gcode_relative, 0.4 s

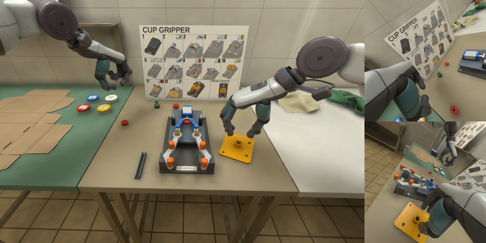R 665 -167 63, 1 0 -100, 34 94 1, 36, tips 22 30 153, 34 87 155, 9 87 154. L 823 247 124, 0 0 -100, -87 50 0, 8, tips 24 -38 133, 26 -78 136, 8 -54 93. Base. Camera 266 2 390, 80 2 -60, 2 -100 0

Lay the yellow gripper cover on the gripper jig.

T1 G91 G1 X-8.2 Y2.0 Z-29.1 A-0.5 B0.4 C-0.5 S36.7
T2 G91 G1 X0.0 Y0.0 Z0.0 A0.0 B0.0 C0.0 S7.4
